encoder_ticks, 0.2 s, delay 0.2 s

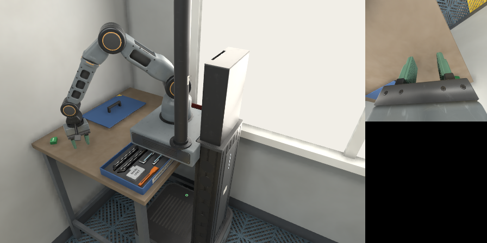R joints -42 44 106 1 31 67, 390 296 893, -1 0 -100, 45 89 0, 46. Torso joints 587. Base. Camera -450 857 1606, 41 -73 -55, -87 -49 1
1574,2546,3248,2062,2403,2812,46,587,0,0,2048

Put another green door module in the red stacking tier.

1660,2685,2954,2049,2553,2855,46,587,0,0,2048
